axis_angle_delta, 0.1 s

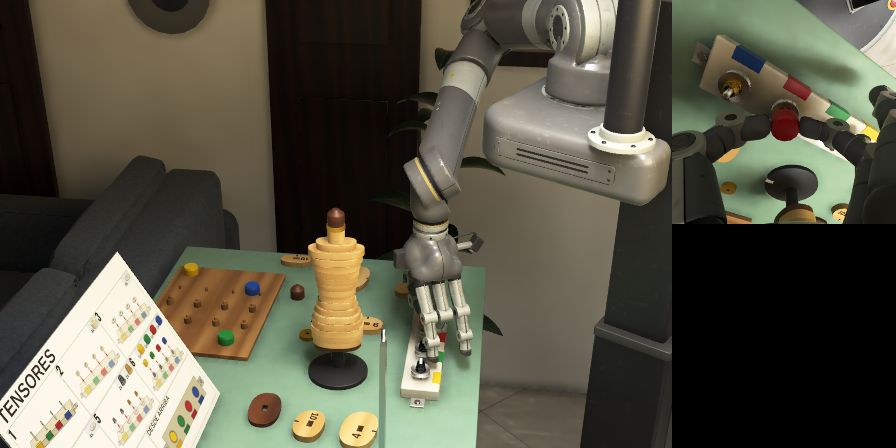R 266 120 55, 0 0 -100, -85 53 0, 25, tips 0 -25 158, 30 95 176, 0 24 160, -30 94 176. Base. Camera -520 1336 981, 56 -69 -45, -78 -63 -1

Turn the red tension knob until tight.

position: 0.0 0.0 0.0; rotation: 0.00 0.00 1.00 7.6; gripper: 2.7; thumb: 0.0 -0.2 0.0; index: 0.0 0.1 -0.1; middle: 0.0 0.2 0.0; ring: 0.0 0.0 0.0
base: 0.0 0.0 0.0
